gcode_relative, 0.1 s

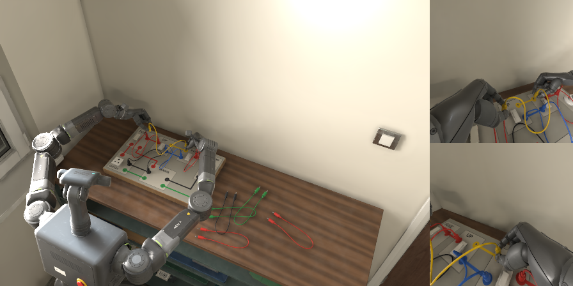R 740 -29 913, -14 62 -77, 98 21 -1, 0, tips 12 35 124, 16 57 126, 7 45 64, -10 43 57, -22 42 52. L 693 154 997, -3 -62 -78, -100 5 0, 2, tips 15 -35 124, 16 -59 125, 6 -45 65, -10 -43 58, -22 -41 52. Base. Camera -383 -727 2364, 61 30 -74, 45 -89 2

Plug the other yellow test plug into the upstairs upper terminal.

T1 G91 G1 X-0.2 Y-0.2 Z-2.2 A0.0 B0.0 C0.0 S0.0
T2 G91 G1 X0.0 Y0.0 Z0.0 A0.0 B0.0 C0.0 S0.3
